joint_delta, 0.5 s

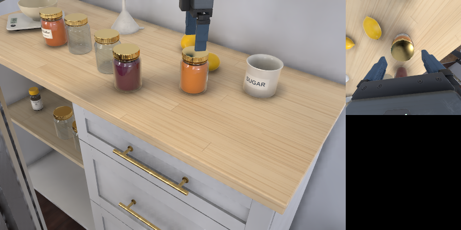R joints 40 99 98 51 78 89 5, 626 -642 161, 0 1 -100, -100 9 0, 94. Torso joints 366. Camera -153 -339 524, 76 -24 -60, -28 -96 3

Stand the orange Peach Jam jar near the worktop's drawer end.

R501471512498514473501500
